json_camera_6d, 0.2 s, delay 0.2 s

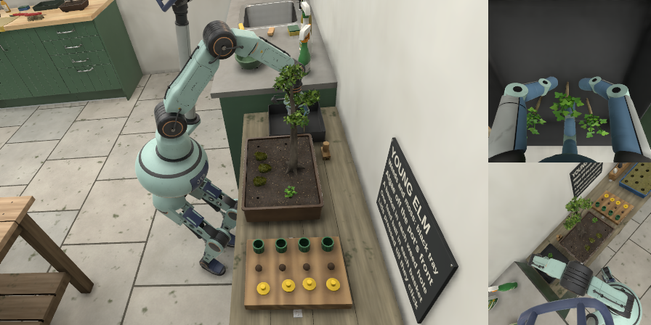R 236 -197 1461, 14 73 67, 53 -63 57, 38, tips 0 -30 146, 22 13 145, -23 14 146. Base. Camera 911, -12 -73 -68
{"arm": {"position": [0.236, -0.197, 1.461], "rotation": [-0.836, -0.282, 0.471, 0.532, -0.627, 0.569], "gripper": 0.038, "thumb": [0.000, -0.030, 0.146], "index": [0.022, 0.013, 0.145], "middle": [-0.023, 0.014, 0.146]}, "base": [0.000, 0.000, 0.000]}

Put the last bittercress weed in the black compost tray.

{"arm": {"position": [0.236, -0.197, 1.460], "rotation": [-0.836, -0.282, 0.471, 0.532, -0.627, 0.569], "gripper": 0.060, "thumb": [0.000, -0.038, 0.146], "index": [0.032, 0.018, 0.146], "middle": [-0.033, 0.019, 0.147]}, "base": [0.000, 0.000, 0.000]}
